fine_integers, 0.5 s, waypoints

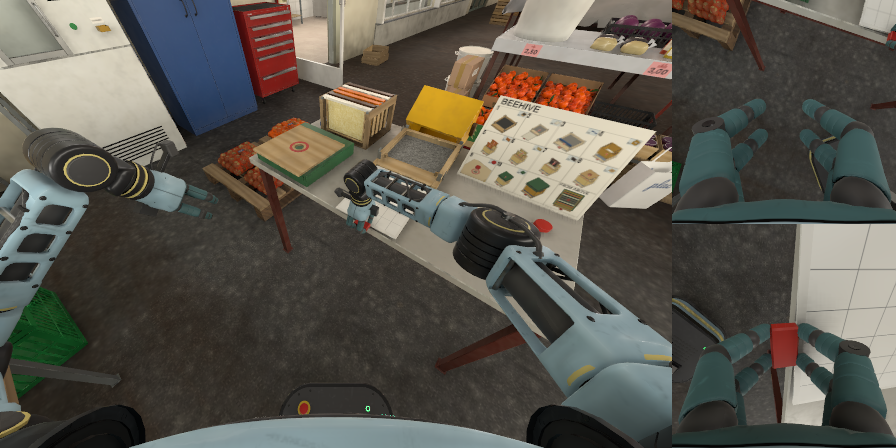R 606 -83 785, 16 -10 -98, 80 -57 19, 23, tips 19 -19 130, 19 20 131, -19 20 131, -19 -19 131. L 492 311 987, 48 -18 -86, -34 -94 0, 36, tips 19 26 131, 19 -26 131, -19 -26 131, -19 26 131. Base. Head 0 50. Camera 130 2 1351, 64 0 -77, 0 -100 0
60602,-8342,78548,26386,13686,1456,2273,1868,-1890,12990,1857,2003,13068,-1857,1992,13079,-1857,-1910,13052,49175,31116,98653,28975,-5084,7986,3601,1856,2615,13130,1857,-2606,13139,-1857,-2620,13121,-1857,2617,13120,0,0,0,-2,8725

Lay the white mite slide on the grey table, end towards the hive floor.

61061,-8678,78669,26337,13640,1519,4002,1868,-2796,13102,1857,2878,13034,-1857,2871,13039,-1857,-2874,13064,49118,31128,98687,28979,-5091,7988,3611,1856,2562,13135,1857,-2601,13149,-1857,-2599,13150,-1857,2596,13149,10,3,3,0,8726
